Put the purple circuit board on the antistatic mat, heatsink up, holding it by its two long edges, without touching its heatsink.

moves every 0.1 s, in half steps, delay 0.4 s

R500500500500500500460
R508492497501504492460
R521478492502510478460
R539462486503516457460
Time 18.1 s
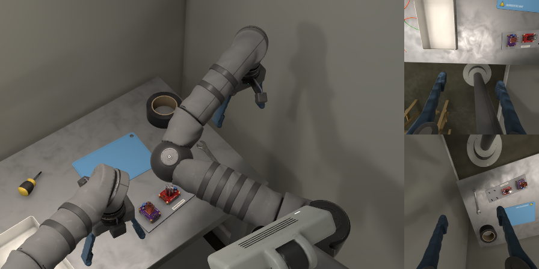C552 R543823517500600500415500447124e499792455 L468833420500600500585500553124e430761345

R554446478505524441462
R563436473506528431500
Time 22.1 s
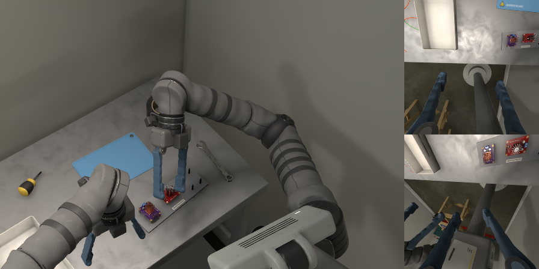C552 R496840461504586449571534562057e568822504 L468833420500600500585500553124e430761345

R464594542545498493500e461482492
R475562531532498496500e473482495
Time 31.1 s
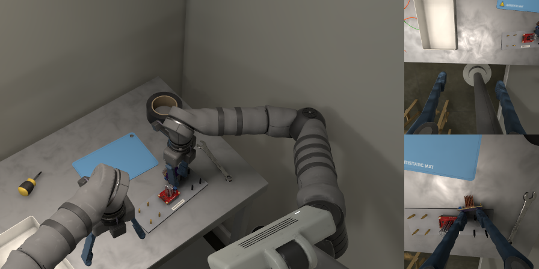C552 R503883504500600500556500583025e587818506 L468833420500600500585500553124e430761345

hold
hold
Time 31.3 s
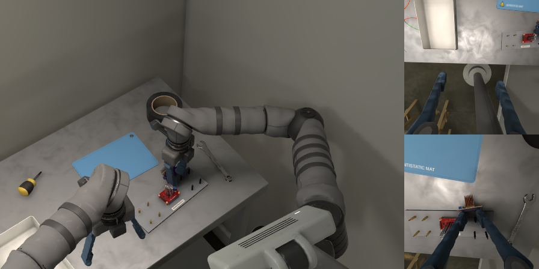C552 R503883505500600500556500583025e586818506 L468833420500600500585500553124e430761345

R496502502
R494502505500498500500
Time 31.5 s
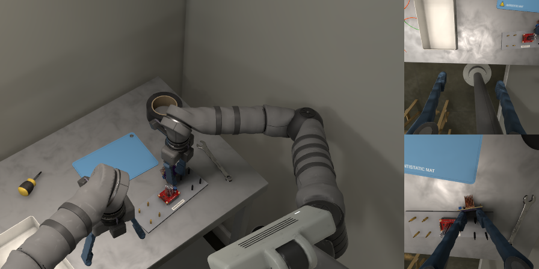C552 R502883505500600500556500583025e586818506 L468833420500600500585500553124e430761345

R491504507500486500500
R491504509500470500500
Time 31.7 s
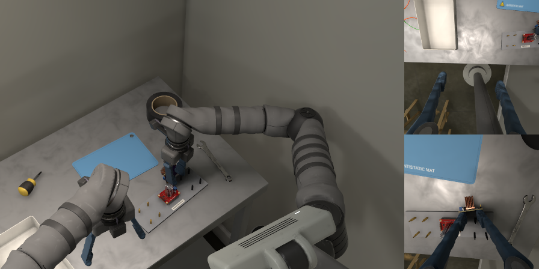C552 R502883505500600500556500583025e586818506 L468833420500600500585500553124e430761345

R491504511500458500500
R489502511500454500500
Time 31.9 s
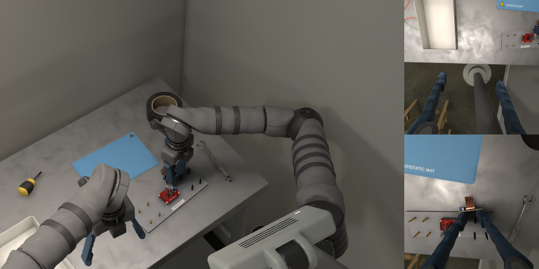C552 R502883505500600500556500583025e586818506 L468833420500600500585500553124e430761345

R489500511500452500500
R489500509500452500500
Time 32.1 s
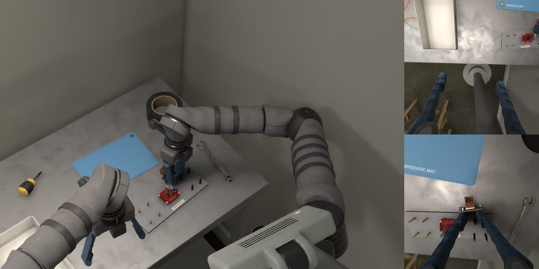C552 R501884506500600500551500586025e585818506 L468833420500600500585500553124e430761345

R489500511500450500500
R487500510500450500500
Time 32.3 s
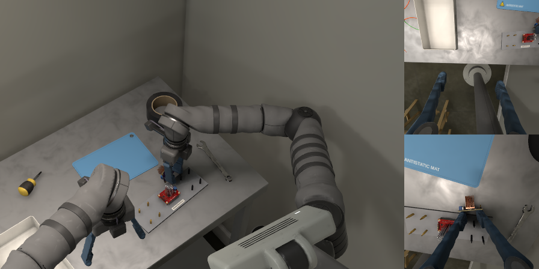C552 R501884507500600500540500592025e584817507 L468833420500600500585500553124e430761345

R487500508500450500500
R485500508500452500500
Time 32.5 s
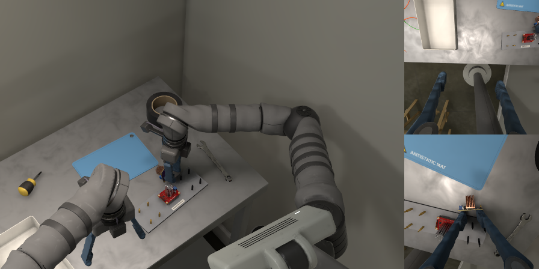C552 R500884508500600500527500596025e583817507 L468833420500600500585500553124e430761345

R485500506500452500500
R485500506500452500500
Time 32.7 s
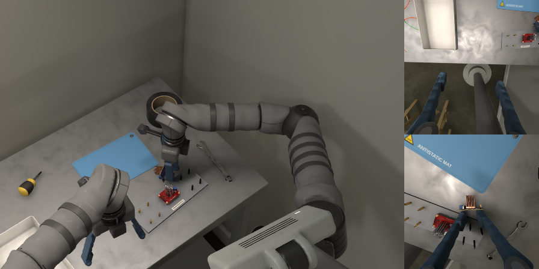C552 R499884509500600500513500599025e582816507 L468833420500600500585500553124e430761345

R484500504500452502500
R484500504500452502500
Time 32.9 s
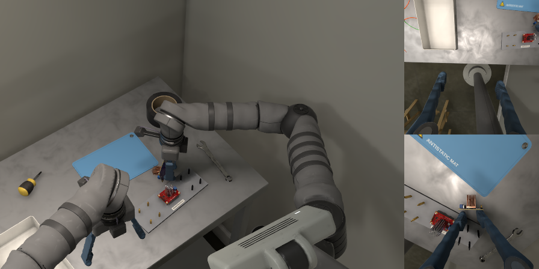C552 R498884509500600500500500600025e581815507 L468833420500600500585500553124e430761345

R484502502500452500500
R484502502502452500500
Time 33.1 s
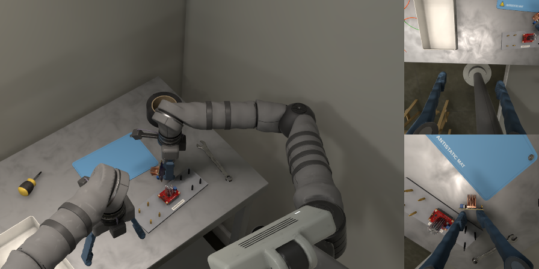C552 R496884510500600500486500599025e580814507 L468833420500600500585500553124e430761345

R484504500502450500500
R484504498500450500500
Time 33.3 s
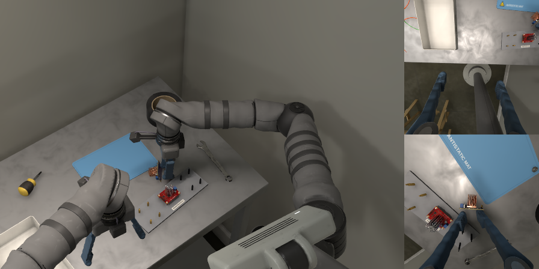C552 R495884510500600500470500595025e579814507 L468833420500600500585500553124e430761345

R486504498500452500500
R486504498500454500500e486502498
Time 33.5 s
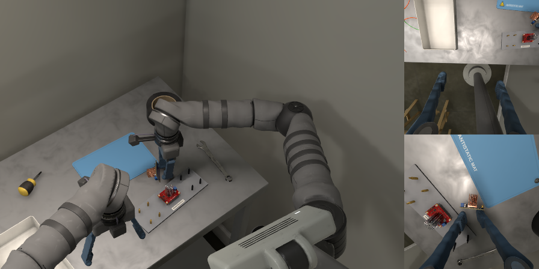C552 R494884510500600500457500590025e577813507 L468833420500600500585500553124e430761345

R490504499500466500500
R496502502
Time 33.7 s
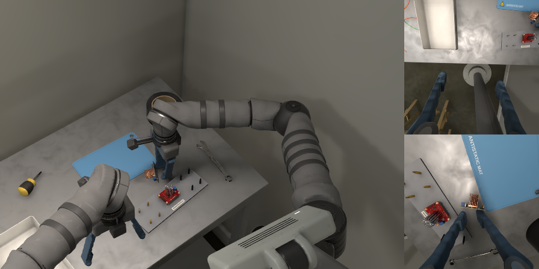C552 R493884510500600500448500585025e576813507 L468833420500600500585500553124e430761345

R505496506
R509486509
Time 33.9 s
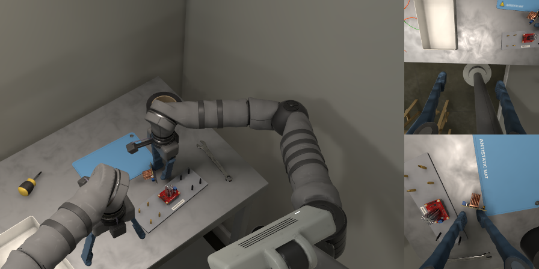C552 R492885510500600500437500578025e575812507 L468833420500600500585500553124e430761345

R507464507
R500444500
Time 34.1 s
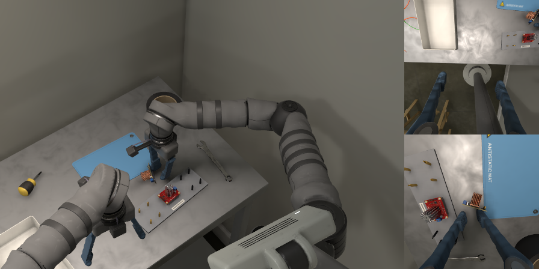C552 R491885510500600500431500573025e574813507 L468833420500600500585500553124e430761345

R484436486
R471444471
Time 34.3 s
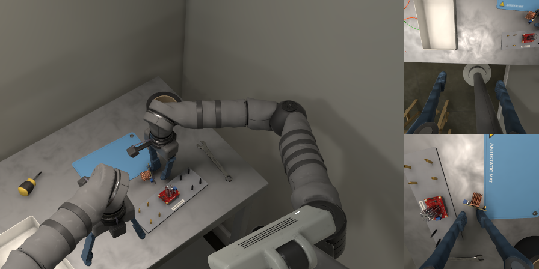C552 R492884511500600500431500572025e575812507 L468833420500600500585500553124e430761345

R457466455
R452486447
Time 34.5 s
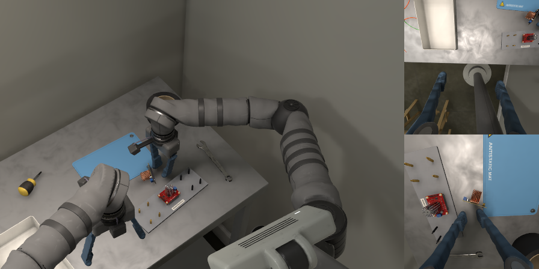C552 R492881511500600500431500572025e575810507 L468833420500600500585500553124e430761345

R463498458
hold
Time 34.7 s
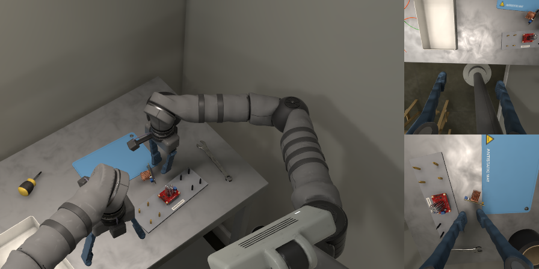C552 R489875508500600500431500572025e574808508 L468833420500600500585500553124e430761345

hold
R498500498
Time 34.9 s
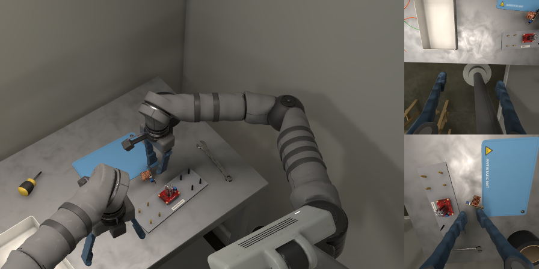C552 R486874505500600500431500572025e570808507 L468833420500600500585500553124e430761345

hold
hold
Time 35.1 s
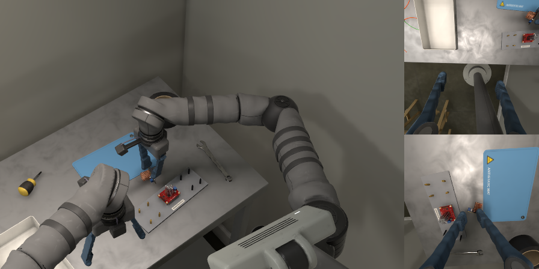C552 R484874502500600500431500572025e567808507 L468833420500600500585500553124e430761345

R486504504500514500508
R475510507500526500500
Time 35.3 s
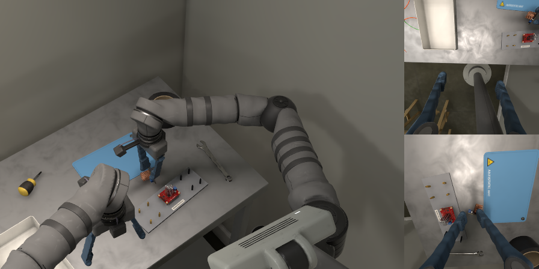C552 R483874502500600500431500572025e567808507 L468833420500600500585500553124e430761345

R463518508500538500500
R461526508500540500500
R473528507500530500500
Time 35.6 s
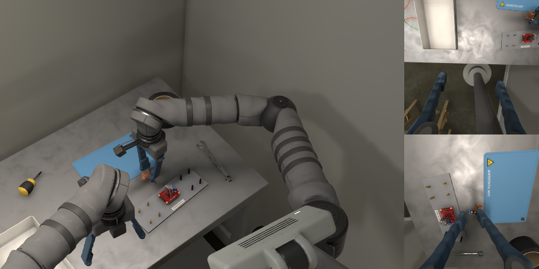C552 R483874502500600500433500574025e566808507 L468833420500600500585500553124e430761345

R486526504
R500518504
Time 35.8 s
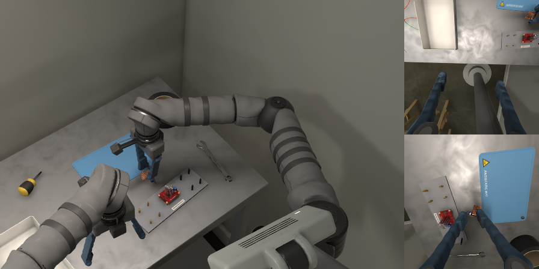C552 R480875503500600500442500581033e564809506 L468833420500600500585500553124e430761345

R508512503
R513506505
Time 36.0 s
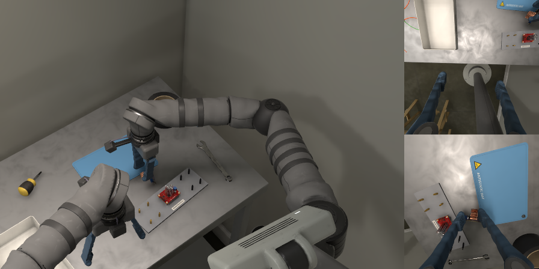C552 R477877504501600500448501585033e561811505 L468833420500600500585500553124e430761345

R515502504
R515500504
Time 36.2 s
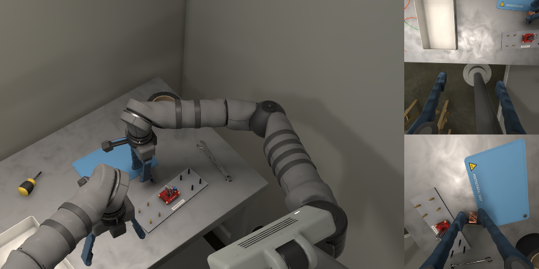C552 R477879504501600500450501587033e560812505 L468833420500600500585500553124e430761345

R515500504
hold
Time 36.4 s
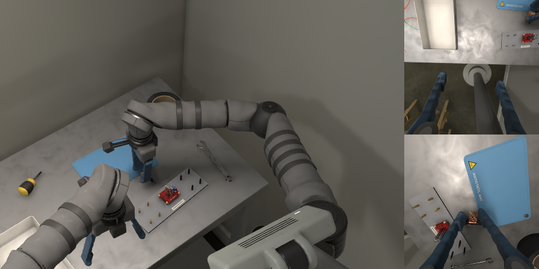C552 R478880504500600500450500587033e561812505 L468833420500600500585500553124e430761345

hold
hold
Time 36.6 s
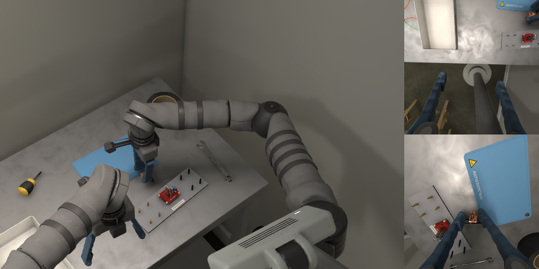C552 R479880505500600500450500587033e563812505 L468833420500600500585500553124e430761345

hold
R504498504
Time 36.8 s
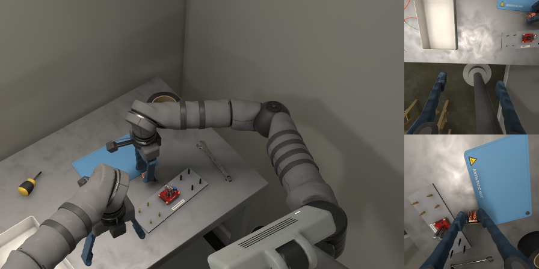C552 R480880505500600500450500587033e564812506 L468833420500600500585500553124e430761345

R509498507
R513500509
R515500508
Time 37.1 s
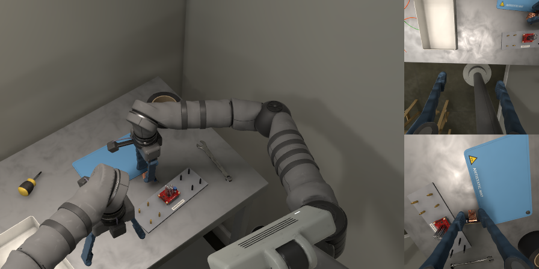C552 R480880505500600500450500587033e564812506 L468833420500600500585500553124e430761345

R511500507
hold
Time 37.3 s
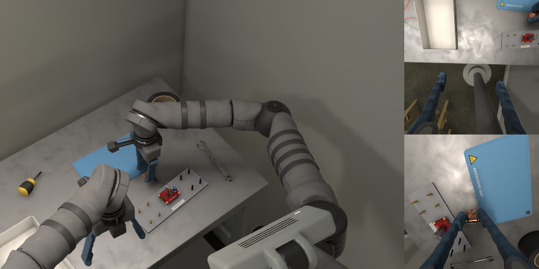C552 R481880505500600500450500587033e564812506 L468833420500600500585500553124e430761345

hold
hold
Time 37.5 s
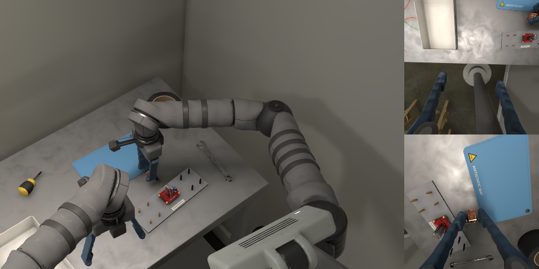C552 R482880506500600500450500587033e565812506 L468833420500600500585500553124e430761345

R498496500
R498490498
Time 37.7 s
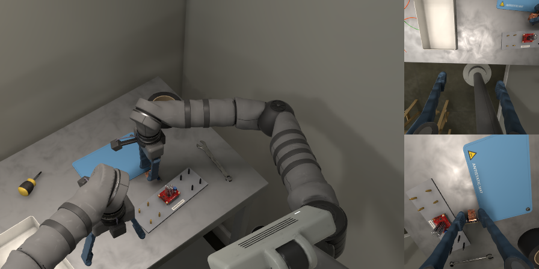C552 R483880506500600500450500587033e566812506 L468833420500600500585500553124e430761345

R502484500
R506480503
R515484508
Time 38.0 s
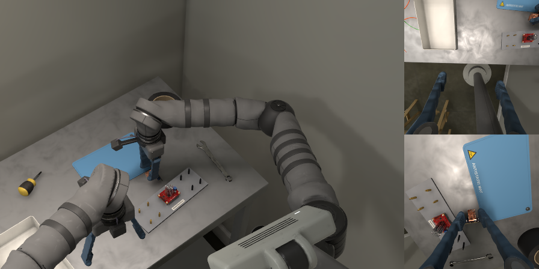C552 R483879506500600500450500587033e566811506 L468833420500600500585500553124e430761345

R519492512
R517502510
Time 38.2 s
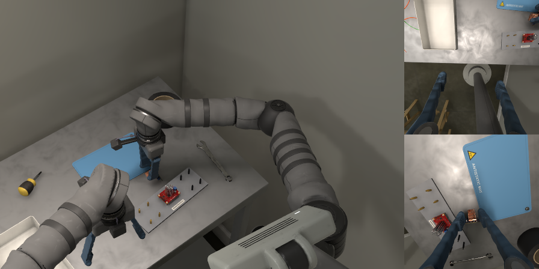C552 R483878506500600500450500587033e566811506 L468833420500600500585500553124e430761345

R513508507
R506510503
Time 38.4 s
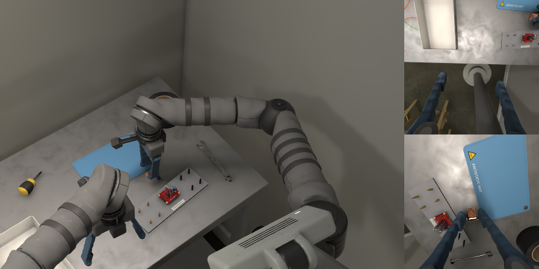C552 R484877507500600500450500587033e567810506 L468833420500600500585500553124e430761345

R502510502
hold
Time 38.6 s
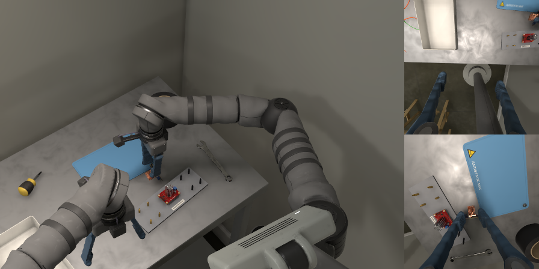C552 R485877508500600500450500587033e569810507 L468833420500600500585500553124e430761345

hold
hold
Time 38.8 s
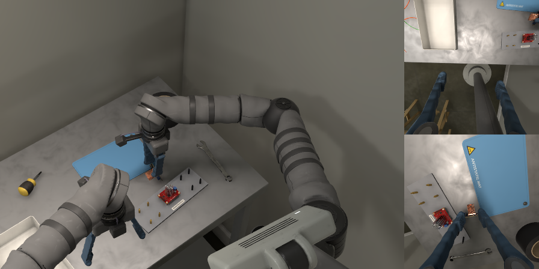C552 R486877508500600500450500587033e569810507 L468833420500600500585500553124e430761345

R504506502
R509504505
R513504507
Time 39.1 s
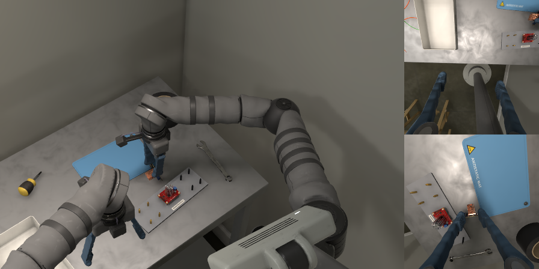C552 R486878508500600500450500587033e569810507 L468833420500600500585500553124e430761345

R515504508500500500500
R513504507
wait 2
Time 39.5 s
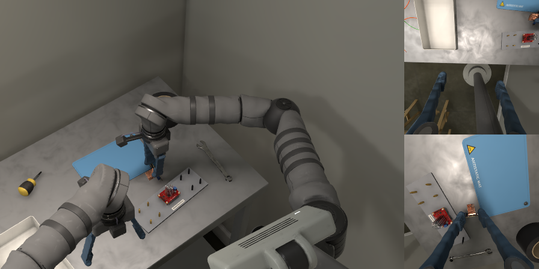C552 R487877509500600500450500587033e570810507 L468833420500600500585500553124e430761345

hold
hold
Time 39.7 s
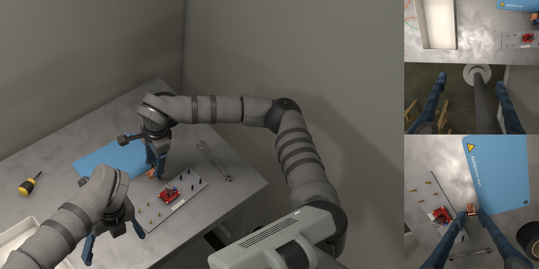C552 R488877509500600500450500587033e571810507 L468833420500600500585500553124e430761345

R506506503
R513506507
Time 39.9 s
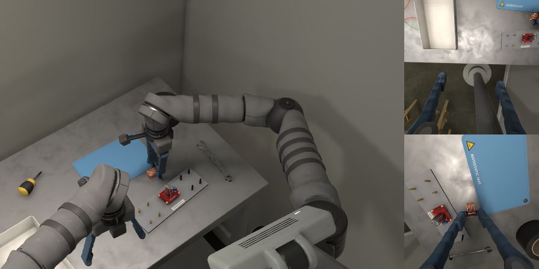C552 R488877509500600500450500587033e572810507 L468833420500600500585500553124e430761345

R517506510
R517506510
R517508510
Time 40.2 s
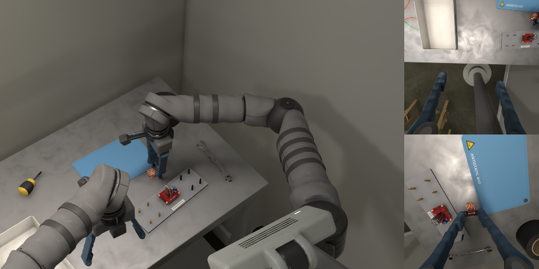C552 R488877509500600500450500587033e572810507 L468833420500600500585500553124e430761345

R515508508
R513510509
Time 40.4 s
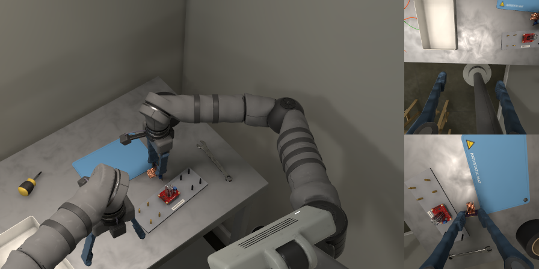C552 R489877510500600500450500587033e573810507 L468833420500600500585500553124e430761345

R513510507
R513510507
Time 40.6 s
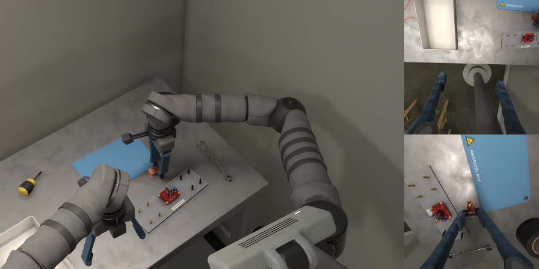C552 R491877511500600500450500587033e574810507 L468833420500600500585500553124e430761345

R513508507
R511508507
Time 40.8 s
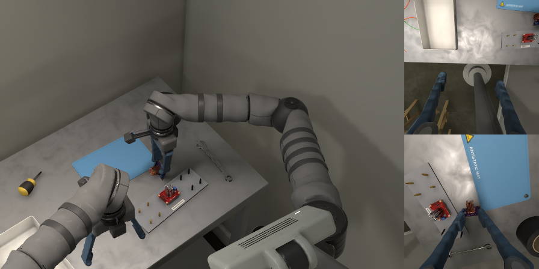C552 R492878512500600500450500587033e575810508 L468833420500600500585500553124e430761345

R509508505
R504506504
